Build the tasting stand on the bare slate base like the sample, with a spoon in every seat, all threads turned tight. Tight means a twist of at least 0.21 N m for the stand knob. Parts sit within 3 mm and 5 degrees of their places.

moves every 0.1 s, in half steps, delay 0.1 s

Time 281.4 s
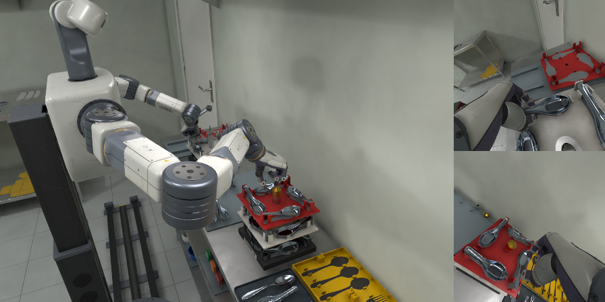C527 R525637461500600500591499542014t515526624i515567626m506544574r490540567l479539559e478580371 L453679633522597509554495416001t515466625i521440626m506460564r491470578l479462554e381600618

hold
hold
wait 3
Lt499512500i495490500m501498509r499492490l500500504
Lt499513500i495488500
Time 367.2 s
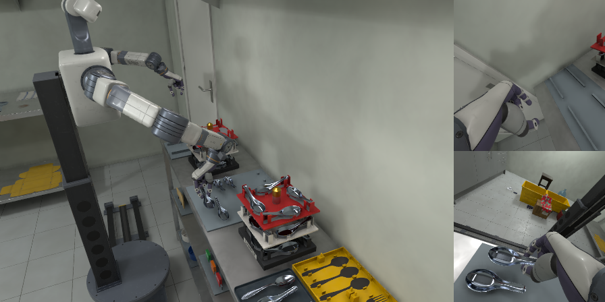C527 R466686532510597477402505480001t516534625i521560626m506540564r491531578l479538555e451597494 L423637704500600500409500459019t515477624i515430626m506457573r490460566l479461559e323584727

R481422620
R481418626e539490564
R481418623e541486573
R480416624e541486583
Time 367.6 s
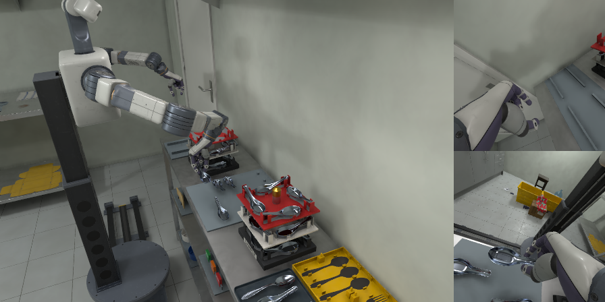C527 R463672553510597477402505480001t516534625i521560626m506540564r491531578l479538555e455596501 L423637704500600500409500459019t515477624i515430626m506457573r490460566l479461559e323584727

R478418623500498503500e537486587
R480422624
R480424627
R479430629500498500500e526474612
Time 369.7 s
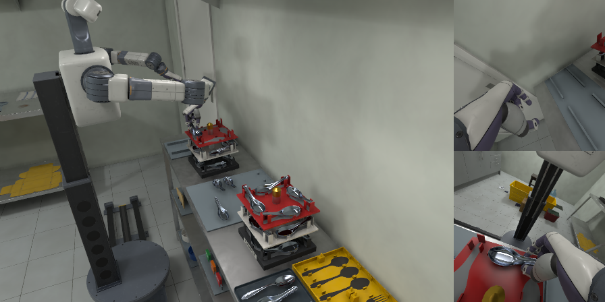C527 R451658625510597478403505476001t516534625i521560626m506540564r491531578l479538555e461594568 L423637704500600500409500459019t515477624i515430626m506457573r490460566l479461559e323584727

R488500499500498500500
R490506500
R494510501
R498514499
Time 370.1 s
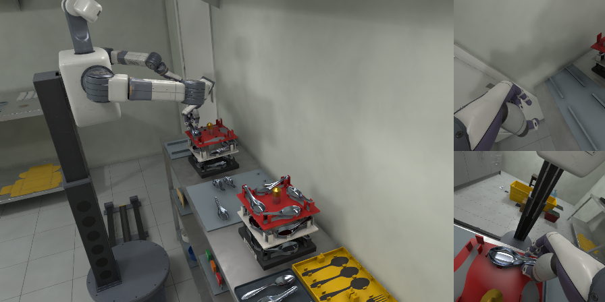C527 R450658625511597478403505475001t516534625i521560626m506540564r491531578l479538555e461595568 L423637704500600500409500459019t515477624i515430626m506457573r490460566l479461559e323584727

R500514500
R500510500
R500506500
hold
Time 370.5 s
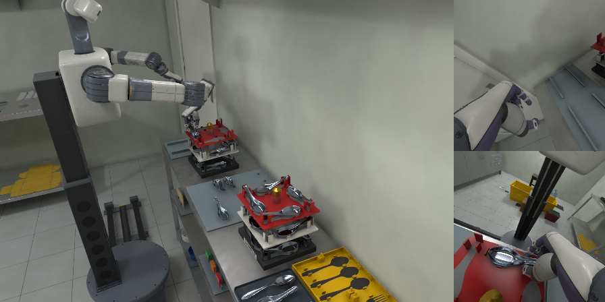C527 R449661625510597478403505475001t516534625i521560626m506540564r491531578l479538555e461596568 L423637704500600500409500459019t515477624i515430626m506457573r490460566l479461559e323584727

hold
hold
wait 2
Rt499493500i495507500m501502509r499508490l500500504
hold
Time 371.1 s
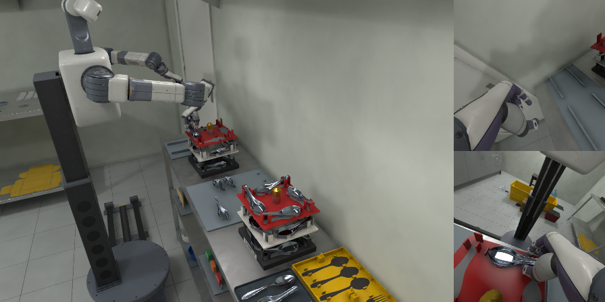C527 R449661625510597478403505475001t516534625i521560626m506540564r491531577l479538555e461596568 L423637704500600500409500459019t515477624i515430626m506457573r490460566l479461559e323584727

R500498500i496506500l500501504
R500494500i497502500m500502503l500501501
R500480500t500499500r500501499l500501501
R501464498
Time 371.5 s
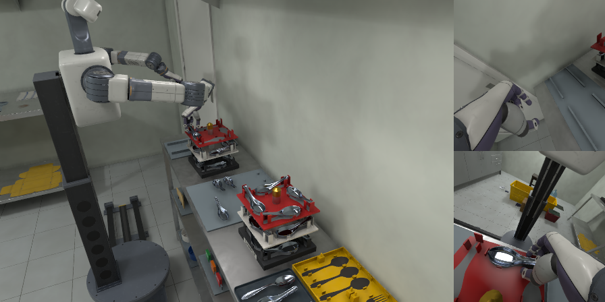C527 R449660625510597478403505475013t515527625i516567626m506543573r490539568l479539559e461596568 L423637704500600500409500459019t515477624i515430626m506457573r490460566l479461559e323584727

R502448491
R503440475r500501499
R510446450e521470448
R514462424e523472425
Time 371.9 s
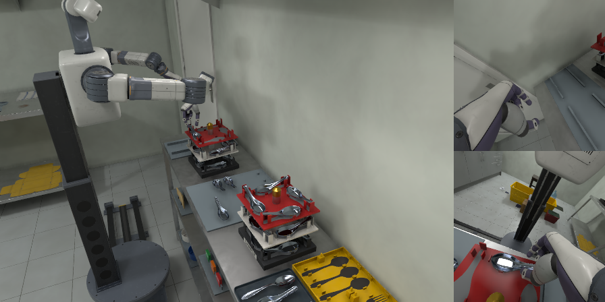C527 R450650622511597478403505475013t515527625i515567626m506543574r491540567l479539559e463592565 L423637704500600500409500459019t515477624i515430626m506457573r490460566l479461559e323584727

R523482395500502500500e522482397
R527498376e516490378
R531512368499502502500e507498373
R531524371499502502500e497504380
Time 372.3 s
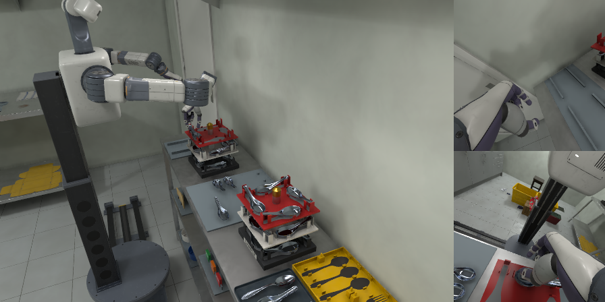C527 R454647602511597478403505475013t515527625i515567626m506543574r491540566l479539559e467588546 L423637704500600500409500459019t515477624i515430626m506457573r490460566l479461559e323584727

R534538373499504502500e489508384
R538552371e481512388
R541564371e477512401
R543572372499502502500e472510407
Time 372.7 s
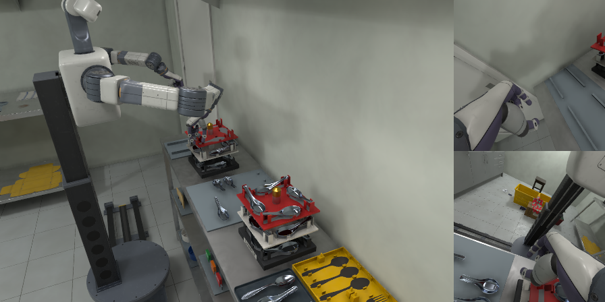C527 R461655577510597478403504477013t515527625i515567626m506543574r491540566l479539559e465589523 L423637704500600500409500459019t515477624i515430626m506457573r490460566l479461559e323584727

R543576375
R545580376500502500500
R545580376498502499500
R545582376
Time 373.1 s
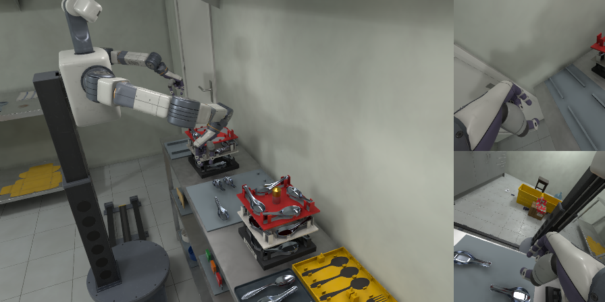C527 R471672549508597478402504479013t515527625i515567626m506543574r491540566l479539559e458593504 L423637704500600500409500459019t515477624i515430626m506457573r490460566l479461559e323584727

R543576382500502500500
R538572396500502500500e482512474
R530564420e492514491
R520560443e498518503
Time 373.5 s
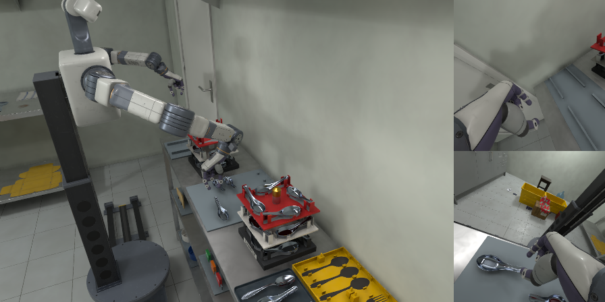C527 R478686528508597477402503480013t515527625i515567626m506543574r491540566l479539559e454596498 L423636704500600500409500459019t515477624i515430626m506457573r490460566l479461559e323584727

R510550470
R504538488
R501522498
hold
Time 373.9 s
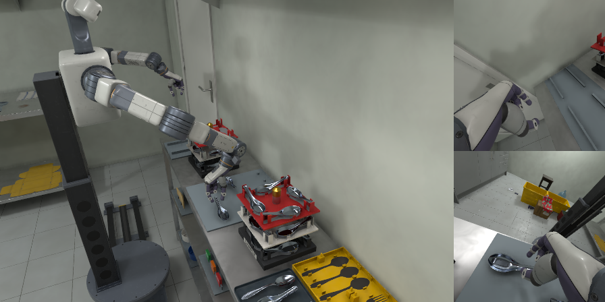C527 R480694524508597477402503480013t515527625i515567626m506543574r491540566l479539559e454599499 L423637704500600500409500459019t515477624i515430626m506457573r490460566l479461559e323584727

hold
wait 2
R503514502
R506530505500502500500
R506538505
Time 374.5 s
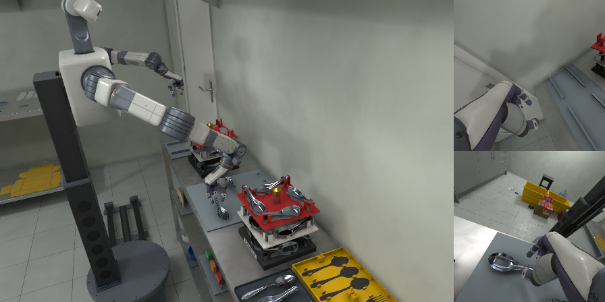C527 R480695524508597477402504480013t515527625i515567626m506543574r491540566l479539559e454600500 L423637704500600500409500459019t515477624i515430626m506457573r490460566l479461559e323584727

R503534502
R502524501
R498516499
R500508500
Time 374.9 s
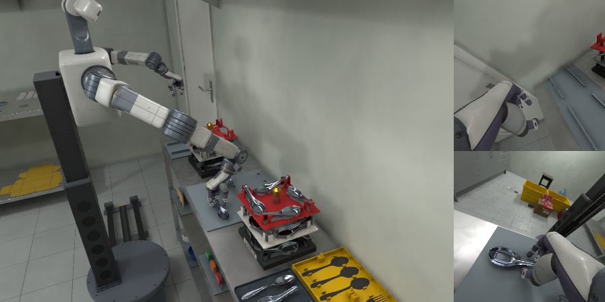C527 R481702525508597477402503481013t515527625i515567626m506543574r491540566l479539559e454604504 L423637704500600500409500459019t515477624i515430626m506457573r490460566l479461559e323584727

hold
hold
hold
Rt501507500i504494500m499498494r500496501l500499495
Ri504492500m499499493
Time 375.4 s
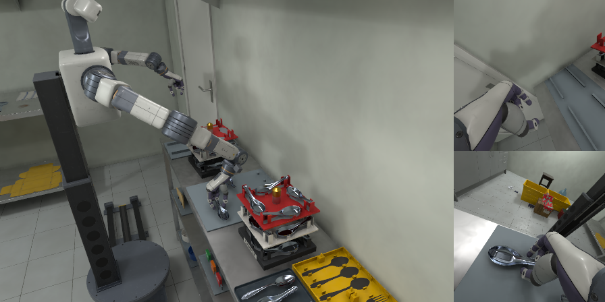C527 R481703525508597477402504481013t515527625i515567626m506543574r491540566l479539559e454605505 L423637704500600500409500459019t515477624i515430626m506457573r490460566l479461559e323584727

Rm499499493r500496501l500499496
Ri503497500m500498495r500497503
hold
Rm500499498r500498504
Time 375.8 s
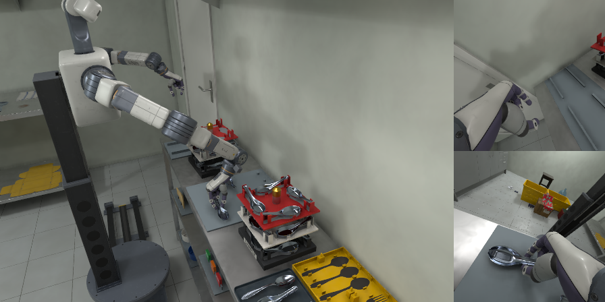C527 R481703525508597477402504481002t516533625i519560626m505541566r491535568l479538555e454605504 L423637704500600500409500459019t515477624i515430626m506457573r490460566l479461559e323584727

Rr500498504
hold
Rr500498504
Rr500498504
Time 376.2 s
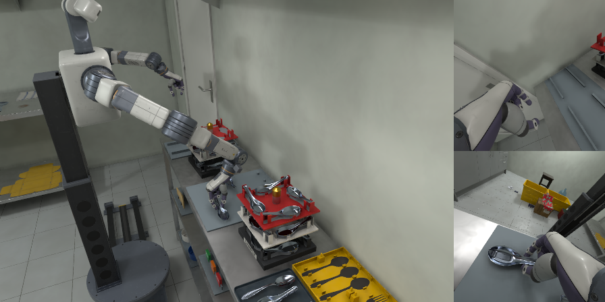C527 R481703525508597477402504481001t516534625i521560626m506540564r491532573l479538554e454605504 L423637704500600500409500459019t515477624i515430626m506457573r490460566l479461559e323584727

hold
Rr500499502
hold
R500490500
R500474500
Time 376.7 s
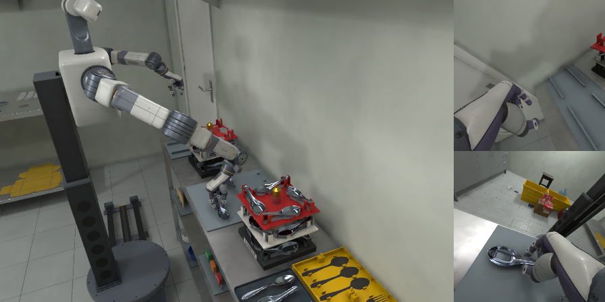C527 R481703525508597477402504481001t516534625i521560626m506540564r491530578l479538554e454605504 L423637704500600500409500459019t515477624i515430626m506457573r490460566l479461559e323584727

R500452510500504500500
R499436529500510500500
R500428557500520500500e510470500
R501428583500532500500e515472514
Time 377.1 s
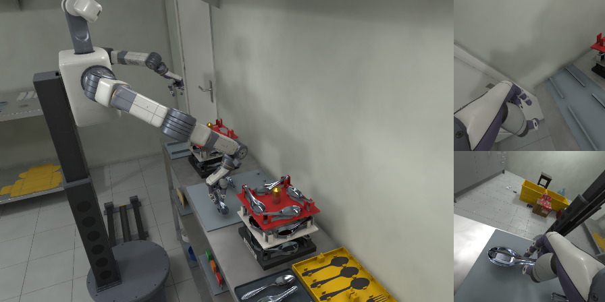C527 R480693528507597477401504485001t516534625i521560626m506540564r491530578l479538554e455599502 L423637704500600500409500459019t515477624i515430626m506457573r490460566l479461559e323584727

R501430603500540500500
R501428616500546500500
R501424620500548500500
R501422623500548500500
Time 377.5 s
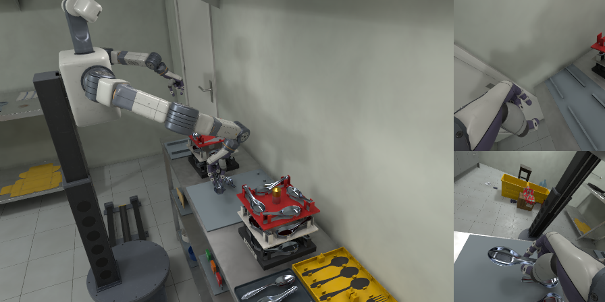C527 R480681545502597476400504508001t516534625i521560626m506540564r491530578l479538554e458597506 L423637704500600500409500459019t515477624i515430626m506457573r490460566l479461559e323584727

R499422622502548501500e520482540
R500420624502548501500e521478543
R501422623500550500500e517478540
R501424623500548500500e518480546
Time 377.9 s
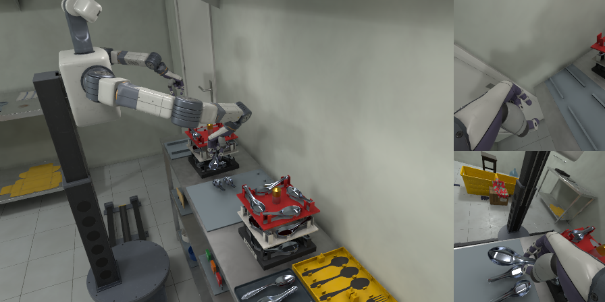C527 R480665569494597477408504539001t516534625i521560626m506540564r491530578l479538554e461594513 L423637704500600500409500459019t515477624i515430626m506457573r490460566l479461559e323584727

R500424624500550500500e515478544
R497426625500550500500e514478545
R495432624500548500500e513480550
R495438624502548501500e512480551
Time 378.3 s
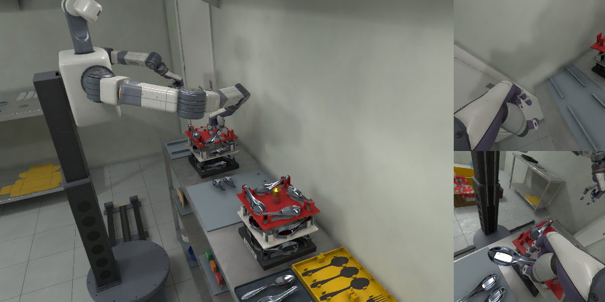C527 R480651593487597479426504567001t516534625i521560626m506540564r491530578l479538554e465590523 L423637704500600500409500459019t515477624i515430626m506457573r490460566l479461559e323584727

R491452616502544501500e510480550
R490466607501540498500
R488482600501536498500
R487498595501534498500
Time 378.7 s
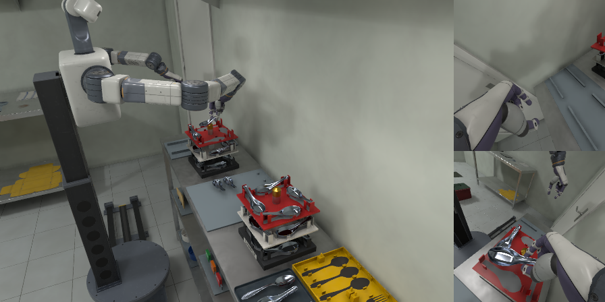C527 R478641617481597484449504586001t516534625i521560626m506540564r491530578l479538554e467586533 L423637704500600500409500459019t515477624i515430626m506457573r490460566l479461559e323584727

R489518592500532500500
R490540587500528500500
R494558575502522501500e493524552
R498572556501516498500e493530547
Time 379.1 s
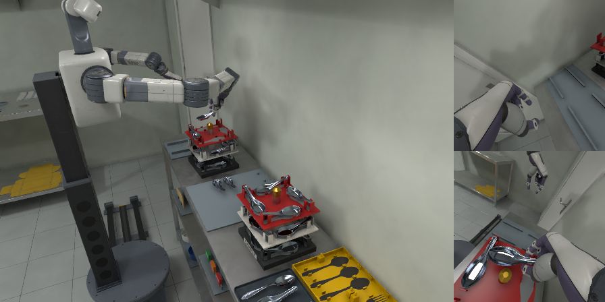C527 R476643635478597488468504595001t516534625i521560626m506540564r491530578l479538554e467588544 L423637704500600500409500459019t515477624i515430626m506457573r490460566l479461559e323584727

R501568533501510498500e491530528
R499556514e492528514
R499534504
R500516500
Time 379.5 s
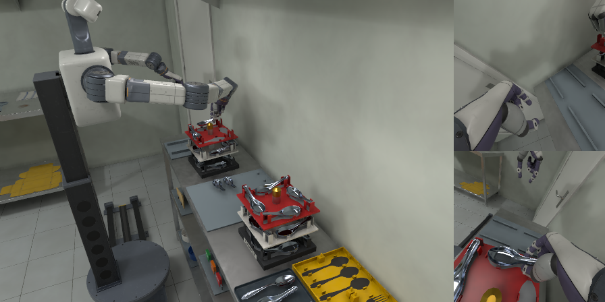C527 R475655643478597491476504597001t516534625i521560626m506540564r491530578l479538554e465593551 L423637704500600500409500459019t515477624i515430626m506457573r490460566l479461559e323584727

hold
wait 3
R498500499
R496502502499498502500
R496508502
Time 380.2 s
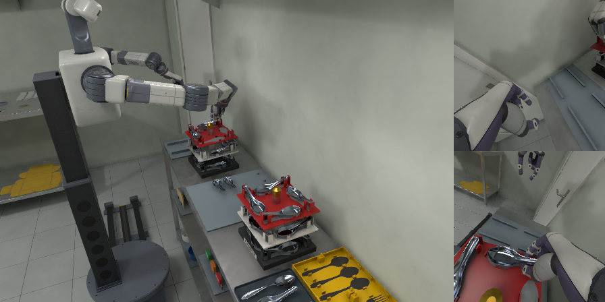C527 R475658643478597491476504597001t516534625i521560626m506540564r491530578l479538554e465594551 L423637704500600500409500459019t515477624i515430626m506457573r490460566l479461559e323584727

R497512500
R500516500
R500514500
R500510500
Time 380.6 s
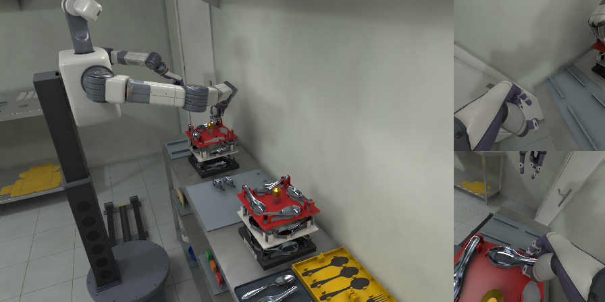C527 R475660643478597490475504597001t516534625i521560626m506540564r491530578l479538554e465596552 L423637704500600500409500459019t515477624i515430626m506457573r490460566l479461559e323584727

hold
hold
hold
hold
hold
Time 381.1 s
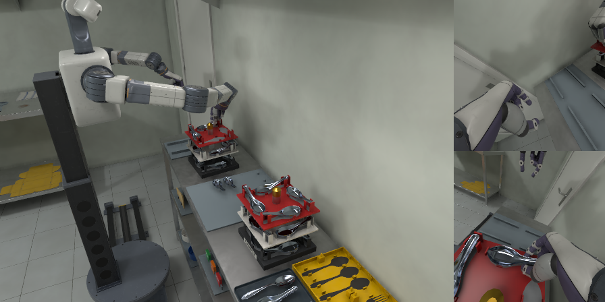C527 R475661643478597490475504597001t516534625i521560626m506540564r491530578l479538554e465596552 L423637704500600500409500459019t515477624i515430626m506457573r490460566l479461559e323584727

hold
Rt499493500i495507500m501502509r499508490l500500504
Ri495508500
R500498500l500501504
R500494500i498502500m500502504l500501502
R500478500m500501501r500501499
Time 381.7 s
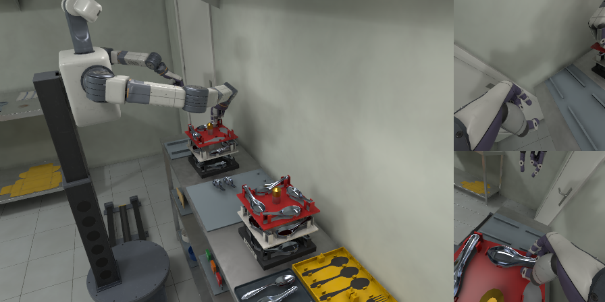C527 R475661643478597490475504597012t515527625i516567626m506542572r490538568l479538558e465596552 L423637704500600500409500459019t515477624i515430626m506457573r490460566l479461559e323584727

R501462498500502500500m500501501
R504446488500506500500r500501499
R509440472500514500500e511462451
R519450444500526500500r500501499e511458421
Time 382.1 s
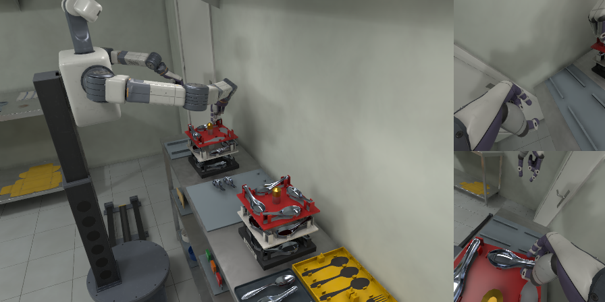C527 R475653642477597491477504597014t515527625i516567626m507543574r490539567l479539559e466591547 L423637704500600500409500459019t515477624i515430626m506457573r490460566l479461559e323584727

R526464417500538500500
R539474384500552500500r500501499
R544476363500560500500e480464346
R543484358500558500500e468468352
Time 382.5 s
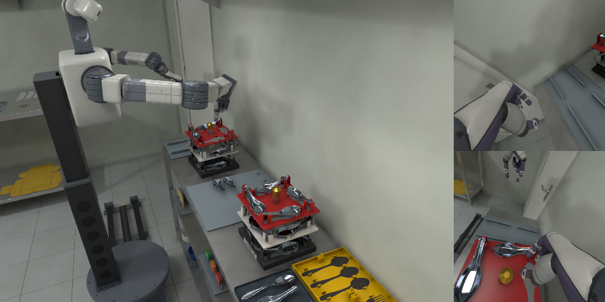C527 R481646625476597497505504600014t515527625i516567626m507543574r490540566l479539559e465584522 L423637704500600500409500459019t515477624i515430626m506457573r490460566l479461559e323584727

R535496372502548501500e460480373
R530522390500540500500e461494401
R523548405499538502500e462502420
R520576403499550502500
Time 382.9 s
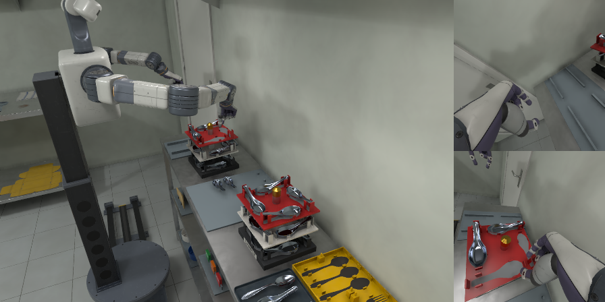C527 R488647601477597506536503593014t515527625i516567626m507543574r490540566l479539559e458582501 L423637704500600500409500459019t515477624i515430626m506457573r490460566l479461559e323584727

R520596393499564502500
R517604390500572500500
R513606395500576500500
R512606400500576500500
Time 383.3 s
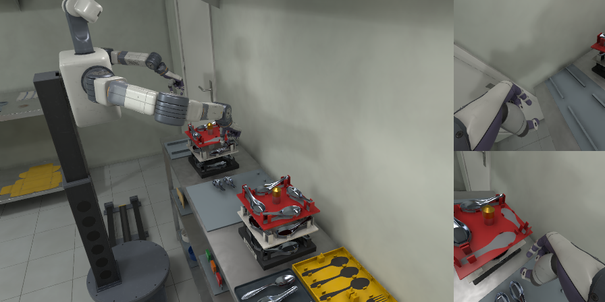C527 R491663584479597513567504574014t515527625i516567626m507543574r490540566l479539559e451584490 L423637704500600500409500459019t515477624i515430626m506457573r490460566l479461559e323584727

R513608402498578499500
R514604414498568499500
R512592434500554497500
R508570459501532498500
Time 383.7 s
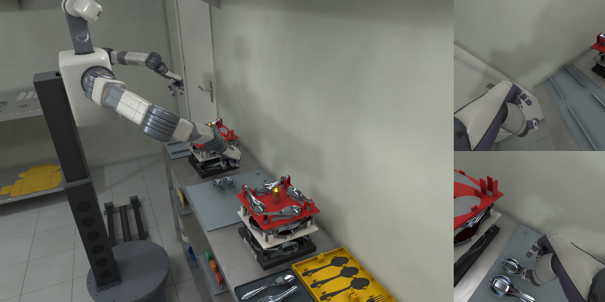C527 R493683565488597521594505534014t515527625i516567626m507543574r490540566l479539559e444593483 L423637704500600500409500459019t515477624i515430626m506457573r490460566l479461559e323584727

R504552481500516500500
R502530497
hold
hold
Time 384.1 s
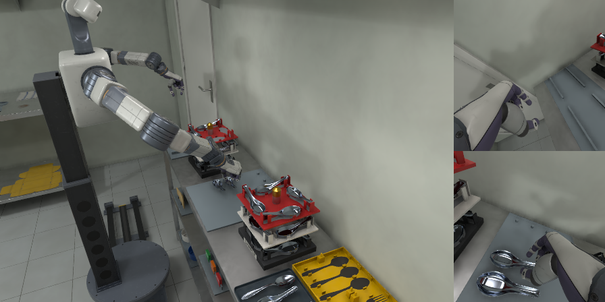C527 R495694560491597523598505520014t515527625i516567626m507543574r490540566l479539559e442599484 L423637704500600500409500459019t515477624i515430626m506457573r490460566l479461559e323584727

hold
R501500498
hold
hold
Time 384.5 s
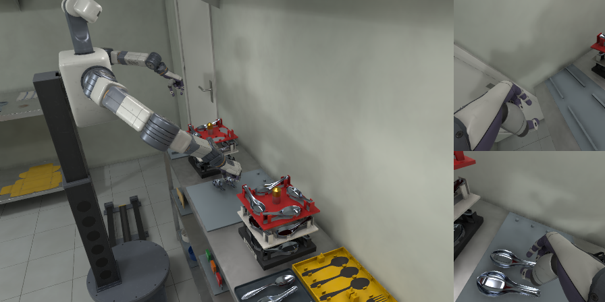C527 R495695560491597523598504519014t515527625i516567626m507543574r490540566l479539559e442599484 L423637704500600500409500459019t515477624i515430626m506457573r490460566l479461559e323584727

hold
R502516501
R505530504498500499500
R503538502
R502534501
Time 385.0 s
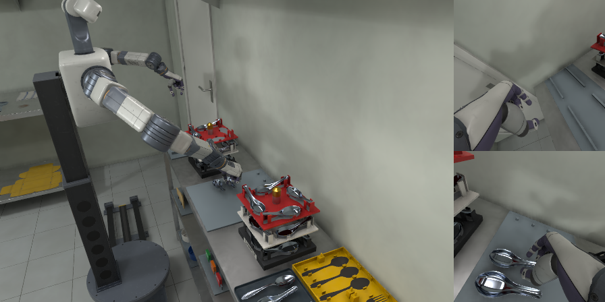C527 R495698560491597522598504519014t515527625i516567626m507543574r490540566l479539559e443602486 L423637704500600500409500459019t515477624i515430626m506457573r490460566l479461559e323584727

R500526500
R500516500
hold
R500502500
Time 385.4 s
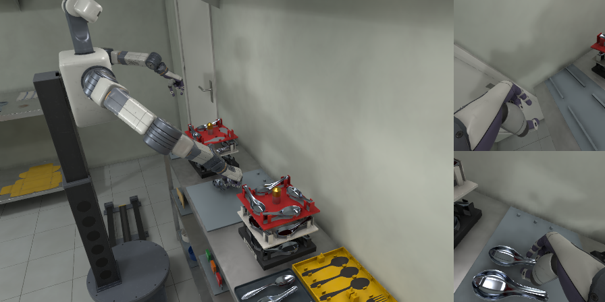C527 R495703560491597522598504519014t515527625i516567626m507543574r490540566l479539559e443604487 L423637704500600500409500459019t515477624i515430626m506457573r490460566l479461559e323584727

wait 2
Rt501507500i504492499m499499493r500496501l500499495
hold
Rm499498494r500497502
Ri502498500m500498495r500498503
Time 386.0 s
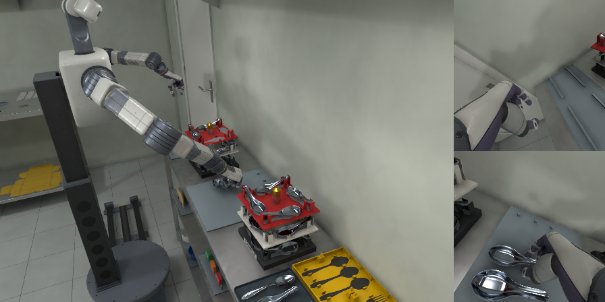C527 R495703560492597522598504519004t516532625i519560625m506543568r490536567l479538555e443605487 L423637704500600500409500459019t515477624i515430626m506457573r490460566l479461559e323584727

Rr500498503
Rr500498503
Rr501498503
Rr501498503
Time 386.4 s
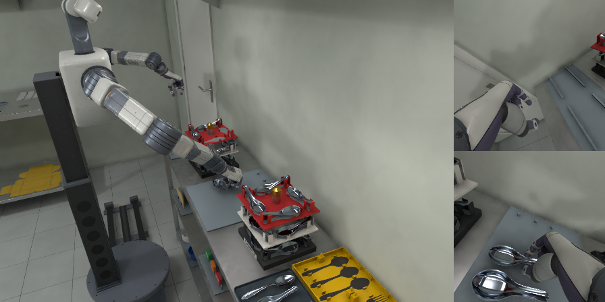C527 R495703560492597522598504519002t516533625i521560625m506541564r490534570l479538554e443605487 L423637704500600500409500459019t515477624i515430626m506457573r490460566l479461559e323584727

Rr500498503
Rr500498504
Rr500498504
hold
hold
